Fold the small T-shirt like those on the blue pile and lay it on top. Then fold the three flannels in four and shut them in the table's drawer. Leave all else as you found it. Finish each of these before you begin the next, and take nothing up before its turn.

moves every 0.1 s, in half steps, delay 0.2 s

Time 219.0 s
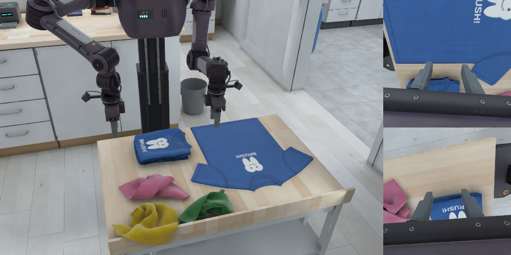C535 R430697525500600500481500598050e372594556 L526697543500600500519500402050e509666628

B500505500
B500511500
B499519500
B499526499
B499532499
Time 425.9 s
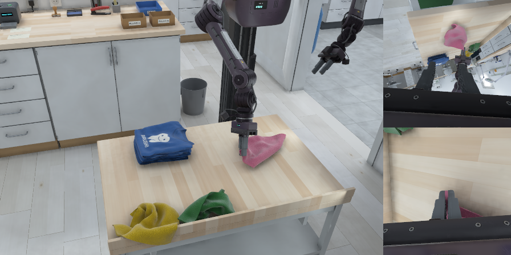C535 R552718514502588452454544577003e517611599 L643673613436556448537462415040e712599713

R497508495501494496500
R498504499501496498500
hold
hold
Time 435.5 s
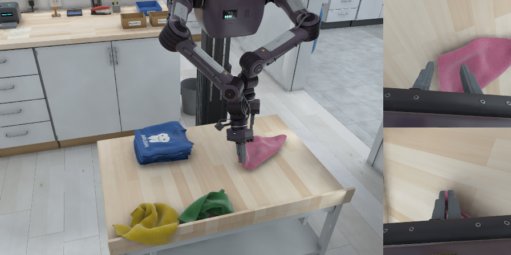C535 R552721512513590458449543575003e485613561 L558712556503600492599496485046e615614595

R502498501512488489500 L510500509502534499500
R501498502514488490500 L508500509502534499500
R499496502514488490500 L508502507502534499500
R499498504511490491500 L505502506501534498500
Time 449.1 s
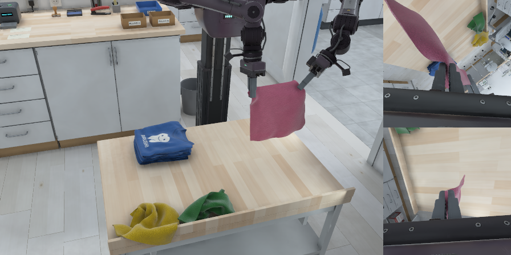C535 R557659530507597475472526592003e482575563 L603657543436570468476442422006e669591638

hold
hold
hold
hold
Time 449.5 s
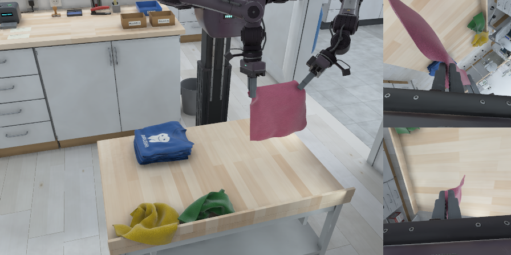C535 R557659530507597475472526592003e482575563 L603657543436570468476442422006e669591638

hold
hold
hold
hold
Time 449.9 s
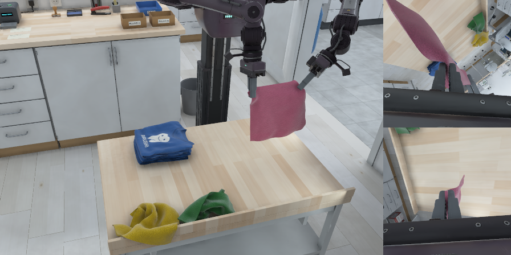C535 R557659530507597475472526592003e482575563 L603657543436570468476442422006e669591638

hold
hold
hold
hold
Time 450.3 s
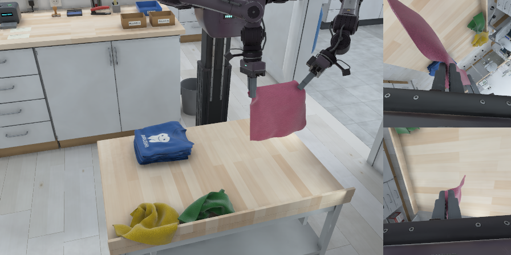C535 R557659530507597475472526592003e482575563 L603657543436570468476442422006e669591638

R502498501 L502498501500500500500
R508498500e516492501 L508500500501498502500
R518498497e529482502 L518502497503496503500
R529496494e535488500 L529502494505494506500
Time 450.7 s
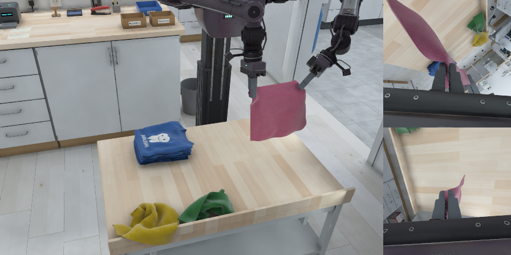C535 R558659529507597475472526592003e482575563 L603657543436570468477442422006e669591638

R540494491e546496499 L540506493506492506500
R549496490501502498500 L547510489508488509500
R553496489 L550508488508488509500
R551496490 L548506487508488509500
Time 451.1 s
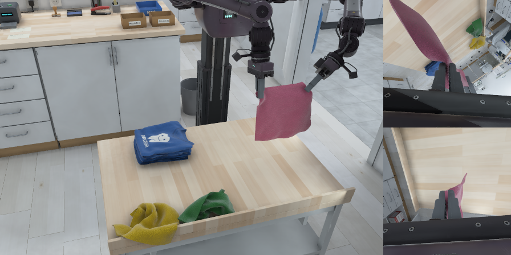C535 R567659527507597475472526593003e493572563 L612659541434568467485445417006e669592639

R542494492 L538504491506490506500
R531496495 L529504494506494506500
R518496497 L518502495503496503500
R509498497 L509500497502496501500
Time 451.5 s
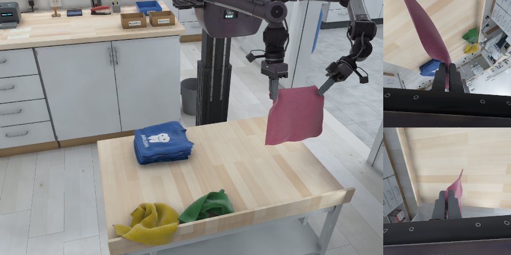C535 R577658525507597476472526593003e503573563 L621661538432565466494450414006e669594639

R502498499
L499498502
hold
hold
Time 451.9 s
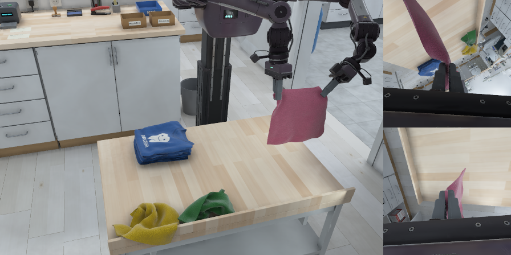C535 R579658524508597475472526593003e504573564 L623661537433565466496450413006e669594638

hold
hold
R493498502 L494498500
hold
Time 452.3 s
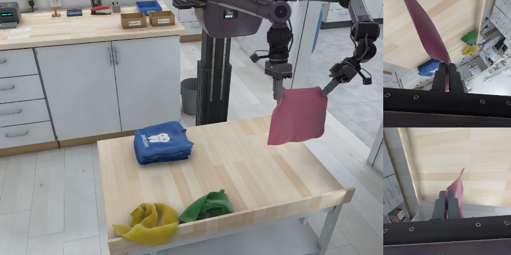C535 R579658524508597475472526593003e504573564 L623661537433565466496450413006e669594638

R494498500
hold
L498498501
hold
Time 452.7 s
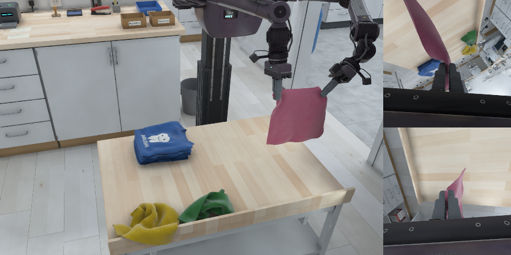C535 R578658524508597475472526593003e504573564 L622661537433565466496450413006e669594638

R497502503 L498500501
R497514503e506516500 L497512503e497512491
R498530501e506530500 L497530503e497526491
R498542501e506542500 L497542503e497538491
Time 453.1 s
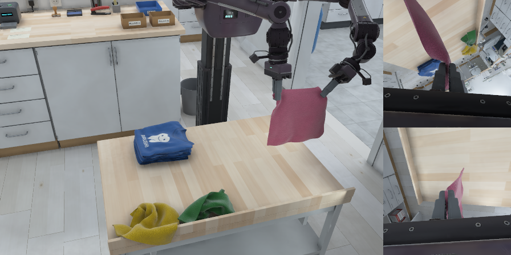C535 R578659524508597475472526593003e504573564 L622661537433565465496450413006e669594638

R498542501e506544500 L498542501e497540491
R496536501e504542499 L498538501e497540491
R495526503e504534501 L498526501e496534493
R495512503e505524504 L497512503e497524495
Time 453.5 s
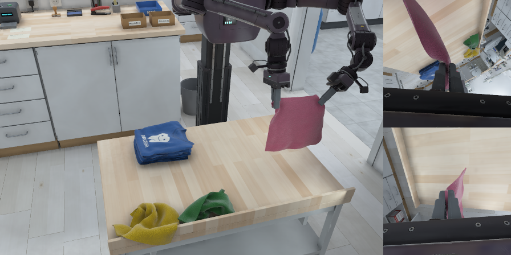C535 R578669524508597475472526593003e504583563 L622672537433565466496450413006e669603638

hold
hold
hold
R497502503
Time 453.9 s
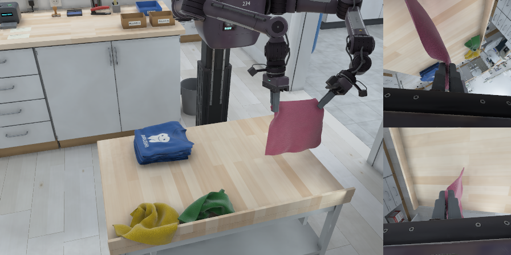C535 R578670524508597475472526593003e504585564 L622673537433565465496450413006e669606638

hold
hold
hold
hold
hold
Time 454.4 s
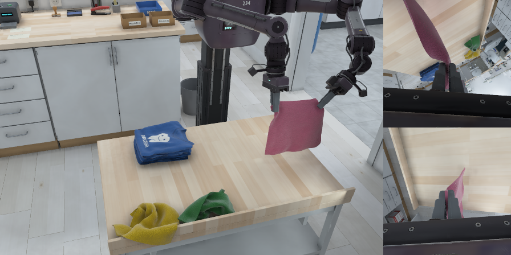C535 R578671524508597475472526593003e504585564 L622673537433565466496450413006e669606638

hold
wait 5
R499508498 L501506498
R502518494 L502516494
R503526490 L502524492
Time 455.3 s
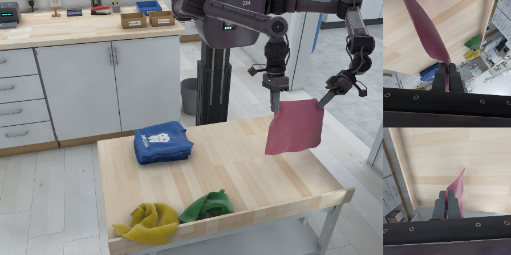C535 R578671524508597475472526593003e504585564 L622674537433565465496450413006e669606638

R503530489 L503528489
R504530487 L505528485
R503528482 L503526482
R503530478499502498500 L504526478501498498500
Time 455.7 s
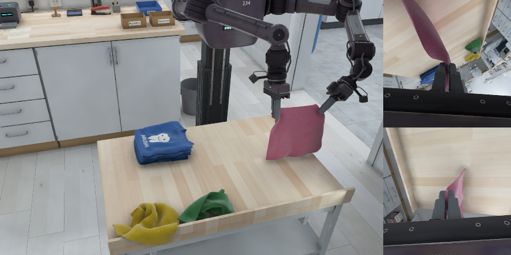C535 R580678521508597475472526593003e507590563 L624680534433565466496450413006e667609634

R506530475497500495500 L506528475501498496500
R506532473495500494500 L507530471502498494500
R505532468495500494500 L507532469
R506532466495500494500 L508532467502498494500
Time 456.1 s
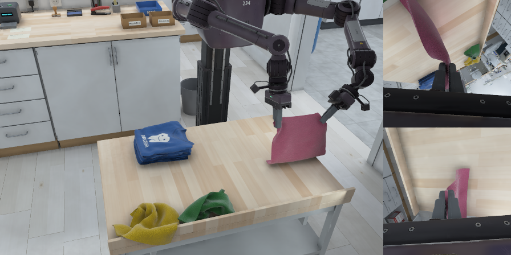C535 R582685515510596474473528592003e510595562 L626687528434567466496451413006e663611627

R509532465495498494500 L508532467502498494500
R509530465495498494500 L508528467502498494500
R508528467496500493500 L510528467502498494500
R507528469496500493500 L510528467500498492500
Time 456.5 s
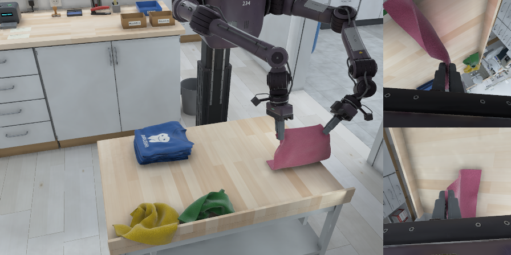C535 R584692508513595472473531591003e512600562 L628693521436569466495452412006e658614620

R505526468495500494500 L507526469
R505522470495498494500 L506524473502498494500
R506520475495498494500 L505520476502498494500
R502516480495500494500 L504516480502498494500
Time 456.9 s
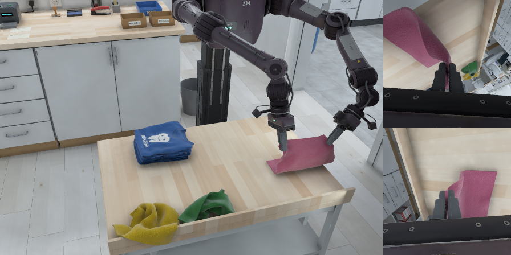C535 R586698500517594470474534590003e516606563 L630700513440572466494454412006e649618611

R503512484 L502512486
R501508490497500497500 L500506492
R499504496 L501504498499500498500
hold
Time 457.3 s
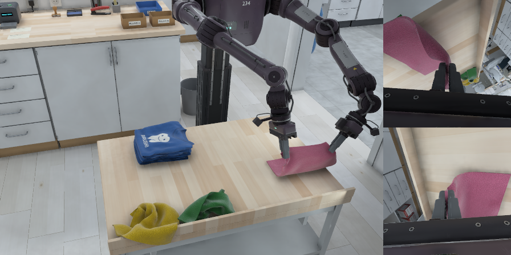C535 R588702495520592467474537589003e519611564 L632704508442574467493455411006e637624603

L496498507501498498500
hold
hold
hold
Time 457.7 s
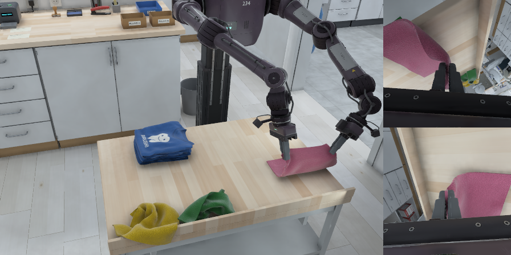C535 R588702495520592467474537589003e519612564 L632704507443575466493455411006e636625603

hold
R494500505 L495498509501500496500
R496502507 L495498511500502492500
R495502509499500498500 L495500515500504487500
R494504513497500497500 L495502517499504483500
R493508515497500497500 L492506519500504479500
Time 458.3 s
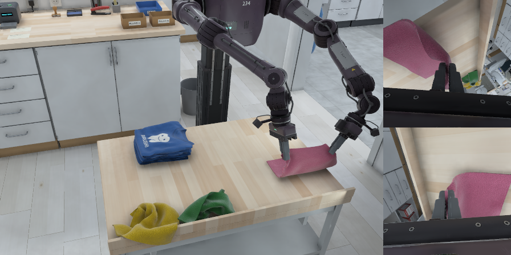C535 R588703496521592467474538589003e518612564 L632705508446578467489455411006e638622603

R493510517497500497500 L494508519501506475500
R492512519497498497500e491502495 L494510521502508471500
R494512519495498496500 L494510521504508468500
R494514519495500496500 L493510523506510466500
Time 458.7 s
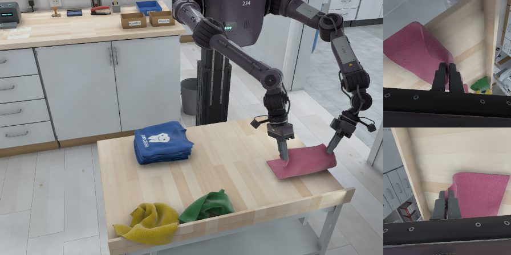C535 R587706499523591465474540588003e514611562 L631707511460586470477459412006e642616605

R494514521495500496500 L493510523506510466500
R494514521495498496500 L493510523506510466500
R494514519495498496500 L493510523507510469500e472502483
R492514519495500496500 L494510521507510471500e470506481
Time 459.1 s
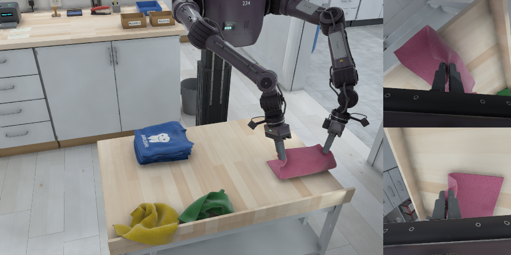C535 R587709502525589462475544586003e511612561 L630710515478594475464468413006e641611604

R495512517495500496500 L496510522509510471500e465508479
R495512517495500496500 L494508519509510471500e460510480
R494514519495500496500 L494512519510508474500e456516480
R494514519495498496500 L494514521511508472500e451520475
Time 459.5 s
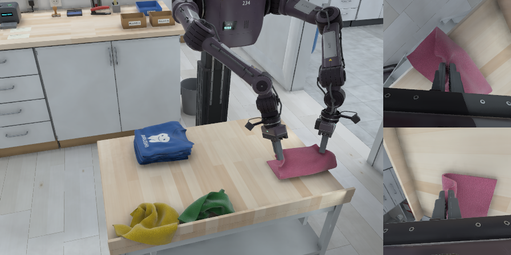C535 R586712506527587459475547585003e507612561 L629712519497598481451482415006e637610601

R494516519495498496500 L493516523511508470500e446522477
R494516519493500496500 L491514522513508471500e436526476
R494516519493500496500 L494514521513508471500
R494514519493498496500 L492514520513508471500
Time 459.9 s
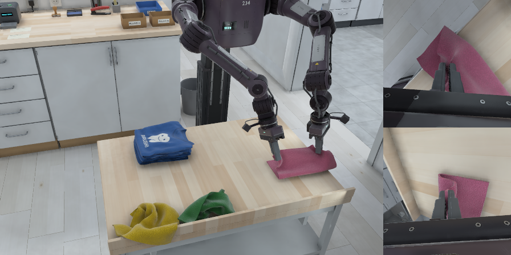C535 R585716510530585456476551583003e504614560 L628716523517598489444500417006e629613597

R494514519493498496500 L494510519513508472500
R495512517 L494510519511506478500
R496510513496500499500 L495508517510504482500
R499506510496500499500 L498506514508504486500
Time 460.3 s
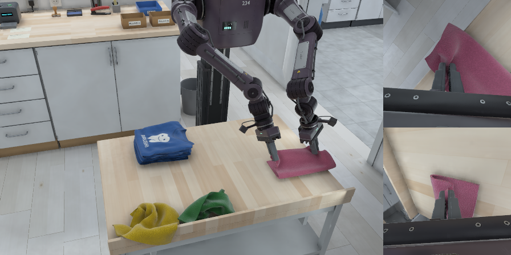C535 R584719513532582453477555580003e502616560 L626719526536593496441520422006e616617593

R498504506496500499500 L499502510505502491500
hold
L502496509501500498500
hold
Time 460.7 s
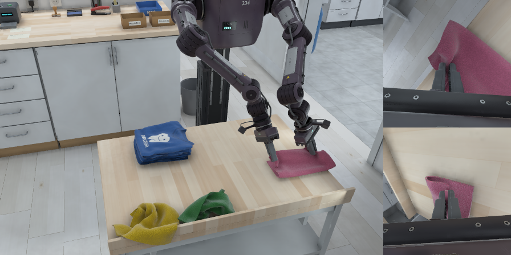C535 R583721515533581451477557579003e501618560 L625720527544590500442529424006e606623593

hold
L500498506
hold
R501498502
hold
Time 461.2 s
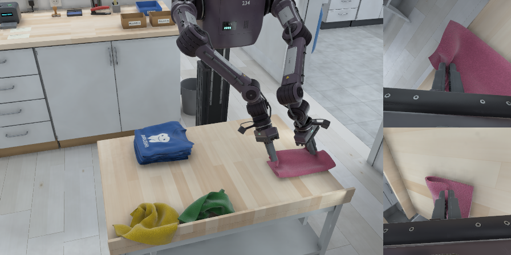C535 R584721515533581451477557579003e501617560 L625720528544590500442529424006e605623593

hold
hold
Le494518505
Le496526507
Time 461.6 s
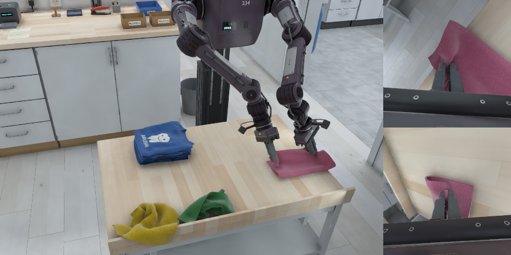C535 R584721515533581451477557579003e502618560 L625720528544590500442529424006e605623593

hold
R501498502498498499500 Le492524506
hold
Le498522508
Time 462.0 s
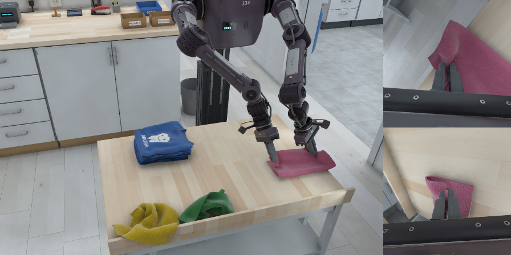C535 R584721515533581451476557578003e501618560 L625720527544590500441529424006e606626594

R499496502
Le501516504
hold
Le505514506
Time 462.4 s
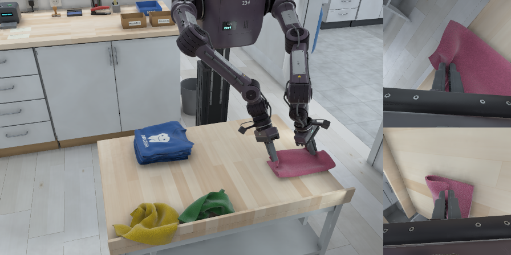C535 R584721515533581451476558578003e501617560 L625720528544590500442529424006e607629594

Le506516506
Le506516506
Le506516506
Le508518509
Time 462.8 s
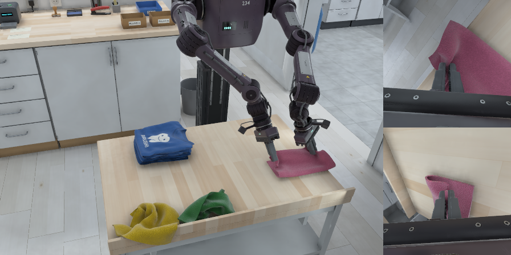C535 R584721515533581451476557578003e501617560 L626720528544590500442529424006e610632595

Le508518509
Le508518509
Le507522511
Le507524512
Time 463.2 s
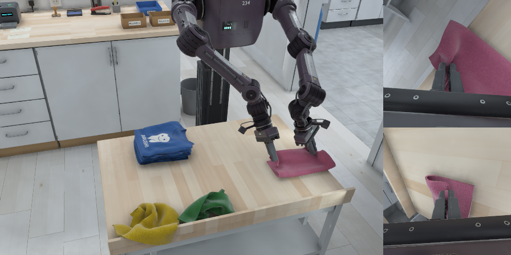C535 R584721515533581451476558578003e501617560 L625720528544590500442529424006e614636598

Le506526514
Le505530516
Le502524513
R499500502 L499502504501500498500
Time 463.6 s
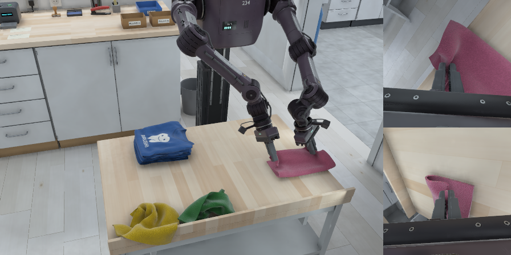C535 R584721515533581451476558578003e501617560 L626720528544590500442529424006e617642601

R499504502 L499508504501500496500
R497508503 L497512503504500495500
R497508503 L497514503506500495500
R499506504 L498512501505500497500
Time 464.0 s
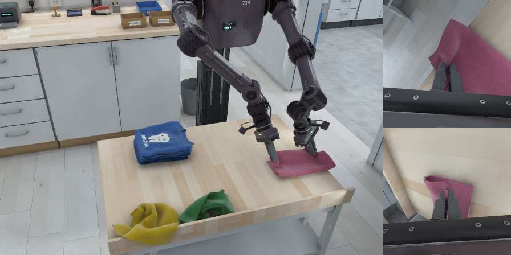C535 R584722515533581451476557578003e502618560 L626722528546589502442532425006e615644602

R499506504498500499500 L499508504504500501500
R499506504e495520503 L502506507502502507500
R499506504496500499500e495524503 L502504507502504513500
R497506503 L502504509504504522500
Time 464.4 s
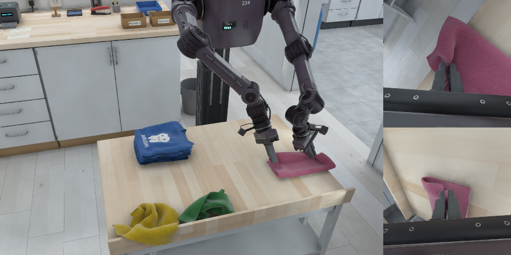C535 R584724515533580451476558578003e502619560 L625725528546589505442534426006e613643601

R499504504494500498500 L502504509502504528500
R499504502494500498500 L503504509501506530500
R499504502496500499500 L503504509502506528500
R499502502496500499500 L502502507500504521500
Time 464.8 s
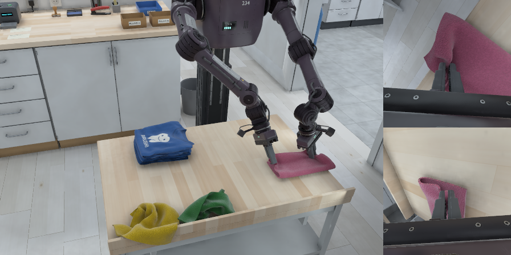C535 R584725516534578448477560576003e501622561 L626726528530595505435525428006e616642601

L500502506500502513500
L500502506500500506500
L500500506
hold
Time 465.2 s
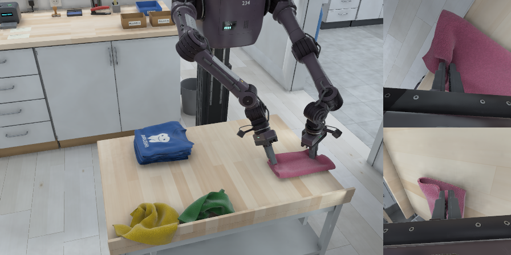C535 R584726516534577447477562575003e501623561 L626726528517598505430515430006e619641602

hold
L502504509500504508500
L502506509497506518500
L502506509494506521500
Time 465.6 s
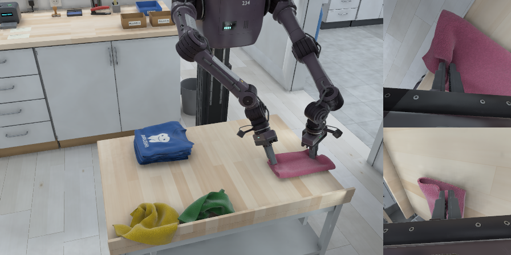C535 R584726516534577447477562575003e501623561 L626727529514599504429513431006e620641602

L503508509494506519500
L502506509498504512500
L502506509
L500506508500500500500
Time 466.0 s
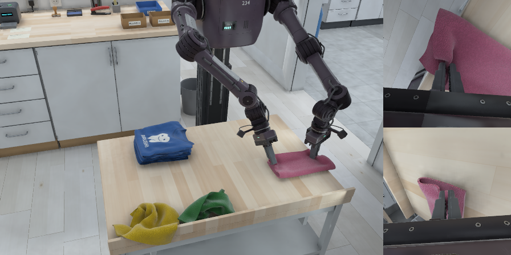C535 R584726516534577447477562575003e501623561 L627727529501600500425500434006e625642604

hold
L502506509
hold
hold
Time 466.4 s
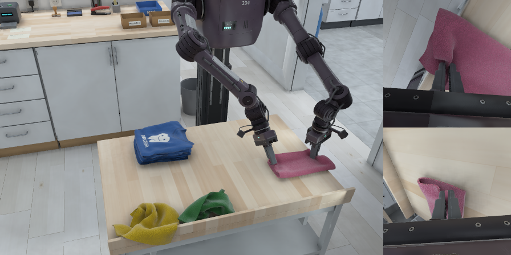C535 R584726516534577447477562575003e501623561 L627727529500600500425500434006e625643604

L502506509502500499506
L503506511
L505506512501500498511
L507506512
L508506515502500499517
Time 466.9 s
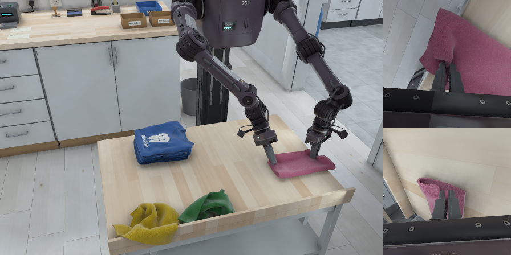C535 R584726516534577447477562575003e501623561 L627727529500600500425500434006e625642604

L505502512
L503502511500500500505
L505502512
L505502510501498498506
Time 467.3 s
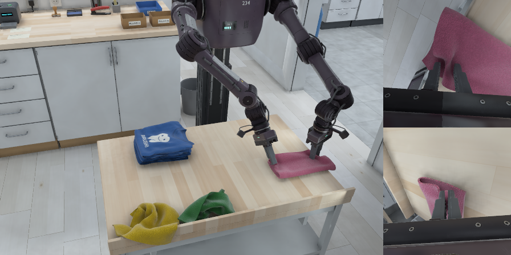C535 R584726516534577447477562575003e501623561 L628728530500600500425500434028e626644606

L505504510
L503504509501500498497
hold
L502504509
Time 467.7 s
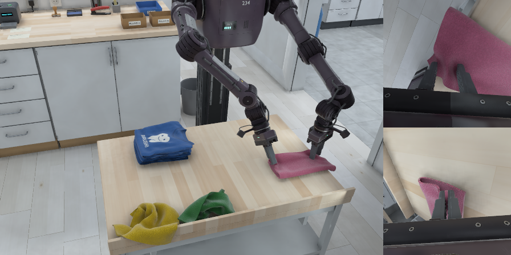C535 R584726516534577447477562575003e501623561 L629728531500600500425500434034e627644606

hold
hold
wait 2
R498498501500500500523 L502504509502500499503
L502502509
